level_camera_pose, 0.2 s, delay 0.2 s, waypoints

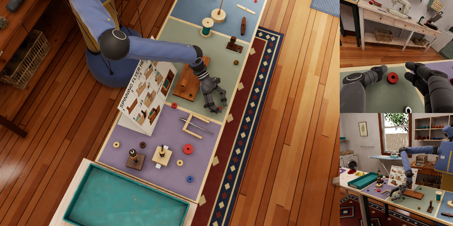R 320 1385 583, 53 48 -70, -66 -28 -69, 43, tips 0 -34 177, 15 32 178, -15 33 178. Base. Camera 1430, 3 93 36, 100 -3 0
R580846396553548430434472431043t500500500i500500500m500500500 B500500500

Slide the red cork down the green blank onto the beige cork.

R580846396553548430434472430043i500501500
